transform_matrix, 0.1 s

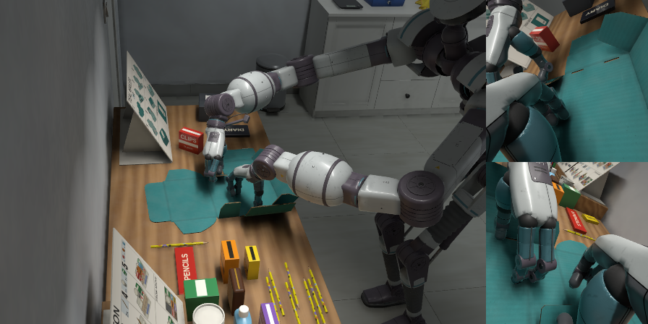R 862 -56 40, 0 17 -99, 47 87 15, 24, tips 24 27 136, 25 89 135, 8 54 93. L 779 50 22, 1 -1 -100, -41 91 -1, 86, tips 21 -3 152, 29 -109 154, 5 -109 153. Base. Camera 1208 1431 1147, -23 -79 -56, -97 24 7
right matrix: -0.880 0.475 -0.001 0.862 0.468 0.868 0.166 -0.056 0.080 0.145 -0.986 0.040; gripper: 0.024; thumb: 0.024 0.027 0.136; index: 0.025 0.089 0.135; middle: 0.008 0.054 0.093
left matrix: -0.910 -0.414 0.007 0.779 -0.414 0.910 -0.005 0.050 -0.004 -0.008 -1.000 0.022; gripper: 0.086; thumb: 0.021 -0.003 0.152; index: 0.029 -0.109 0.154; middle: 0.005 -0.109 0.153
base: 0.000 0.000 0.000

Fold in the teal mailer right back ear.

right matrix: -0.881 0.472 0.000 0.865 0.470 0.877 0.096 -0.047 0.045 0.084 -0.995 0.025; gripper: 0.025; thumb: 0.024 0.025 0.136; middle: 0.008 0.055 0.093
left matrix: -0.911 -0.413 0.003 0.777 -0.413 0.911 -0.006 0.052 0.000 -0.007 -1.000 -0.004; gripper: 0.084; thumb: 0.022 -0.006 0.153; index: 0.030 -0.110 0.155; middle: 0.006 -0.110 0.155
